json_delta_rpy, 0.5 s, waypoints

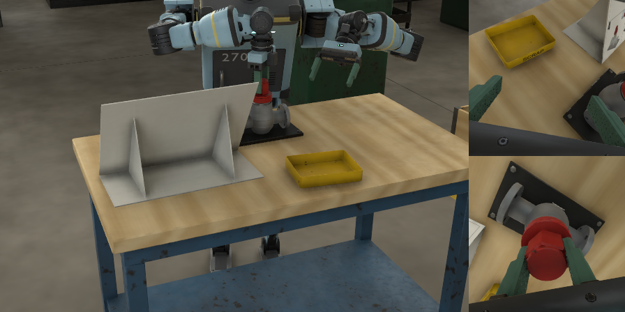R 479 9 160, 0 0 -100, -88 48 0, 41. L 531 214 196, 62 -43 -66, -57 -82 0, 110. Base. Camera 2358 -181 807, -90 5 -42, 6 100 -1

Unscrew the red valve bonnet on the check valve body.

{"right": {"position": {"x": 0.1, "y": -0.2, "z": -0.2}, "rotation": {"roll": 0.5, "pitch": 0.1, "yaw": 2.2}, "grip": 0.54}, "left": {"position": {"x": 0.2, "y": -0.1, "z": -0.1}}, "base": {"forward": 0.1, "left": 0.0, "turn_left": 0.0}}
